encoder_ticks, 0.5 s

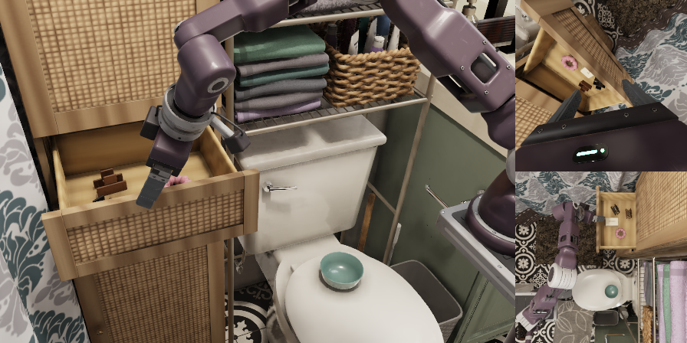R joints -42 49 45 77 113 -58 -139, 382 478 631, 45 23 -86, -82 48 -30, 92. Camera -257 574 1106, 74 -31 -60, -37 -93 3
1565,2601,2561,2923,3336,1389,471,92

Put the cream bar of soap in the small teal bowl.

1554,2660,2521,2751,3396,1312,569,72
